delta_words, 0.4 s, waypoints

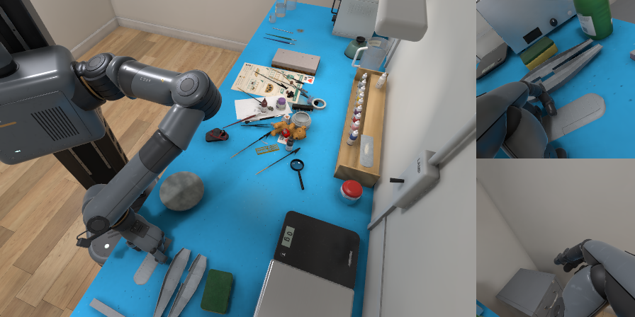R -547 495 47, 85 52 -9, -14 5 -99, 96, tips 17 -13 122, 29 106 123, 6 107 125, -18 107 121. L -250 773 227, -8 99 -8, -95 -5 31, 29, tips 17 -15 108, 27 -77 108, 6 -44 75, -13 -41 67. Camera 774, 0 81 59, 100 0 0

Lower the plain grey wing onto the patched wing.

R right 0t500500500i500500500m500500500r500500500 L left 49 down 1 away 3 ccw 1 open 1t500500500i500501500m500500500r500500500
